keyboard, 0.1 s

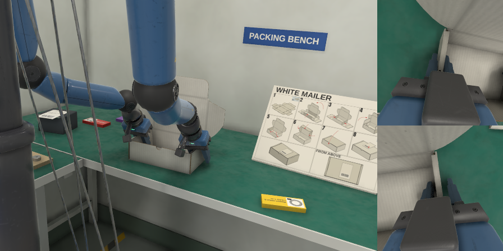R 75 477 1112, 31 85 43, 92 -15 -37, 36. L -139 470 1205, 23 84 48, 92 -2 -39, 16. Base. Camera 502, 2 31 95, 100 -6 0

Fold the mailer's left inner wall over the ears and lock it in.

L> r1 x16
